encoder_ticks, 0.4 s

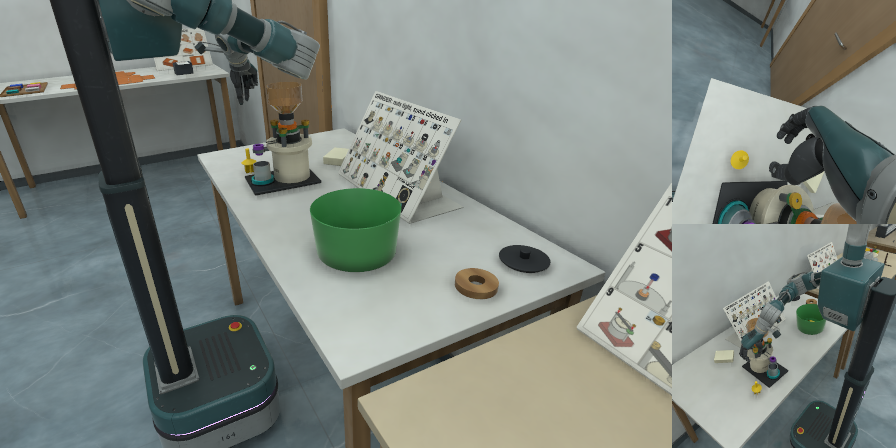R joints 61 -6 -93 102 36 -70 46, 311 296 1001, 0 -2 -100, 44 90 -2, 37, tips 15 18 125, 24 70 125, 6 71 125, -10 40 66, -22 39 60. Torso joints 844. Base. Camera -53 -1187 1333, 37 80 -48, 90 -44 -4
2740,1982,984,3204,2456,1254,2574,37,15,18,125,24,70,125,6,71,125,-10,40,66,-22,39,60,844,0,0,2048

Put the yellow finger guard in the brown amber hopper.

2539,1986,987,3079,2285,1325,2502,29,15,27,123,23,67,125,6,67,124,-10,40,66,-21,40,59,844,0,0,2048
